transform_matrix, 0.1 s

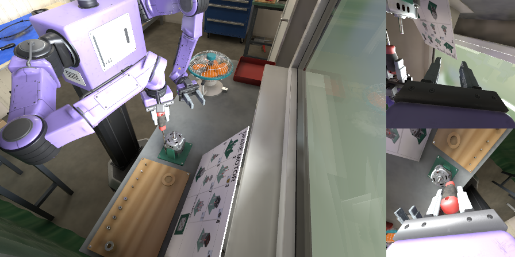R 391 -127 231, 0 0 -100, -61 -79 0, 33. L 445 68 174, 80 -60 -6, 60 80 -1, 46. Base. Camera 721 -513 755, -29 58 -76, 89 46 1
right matrix: 0.795 -0.607 -0.003 0.391 -0.607 -0.795 -0.003 -0.127 -0.001 0.004 -1.000 0.231; gripper: 0.033
left matrix: -0.054 0.597 0.801 0.445 0.030 0.802 -0.596 0.068 -0.998 -0.008 -0.061 0.174; gripper: 0.046
base: 0.000 0.000 0.000

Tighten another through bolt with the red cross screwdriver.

right matrix: 1.000 -0.015 -0.001 0.391 -0.015 -1.000 -0.004 -0.128 -0.001 0.004 -1.000 0.231; gripper: 0.000
left matrix: -0.053 0.597 0.801 0.445 0.030 0.802 -0.596 0.068 -0.998 -0.008 -0.061 0.174
